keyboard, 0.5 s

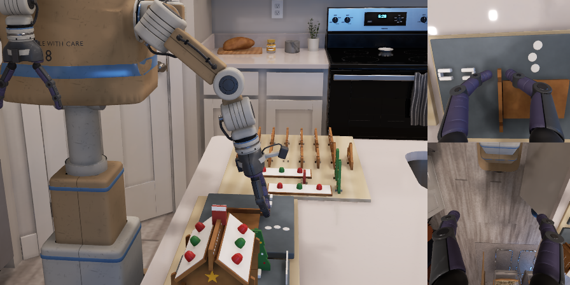R -440 314 1310, 0 100 0, 99 0 -13, 126, tips 0 -74 146, 0 74 147. L 112 556 1235, 27 96 -1, -12 2 -99, 21, tips 0 19 146, 0 -19 147. Base. Camera 604, -1 30 95, 100 2 0

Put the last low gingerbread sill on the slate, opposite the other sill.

L> d2 r29 w63 q11
